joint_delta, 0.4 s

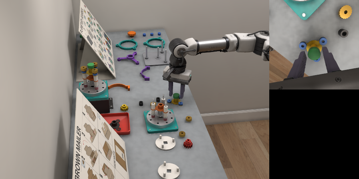R joints 99 89 -88 105 -91 92 -53, 581 -357 841, 0 0 -100, 86 -52 0, 38. Torso joints 580. Base. Camera 900 930 1740, -9 -83 -55, -99 12 -3

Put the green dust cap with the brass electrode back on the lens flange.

R501498497501497498500462 B500500500
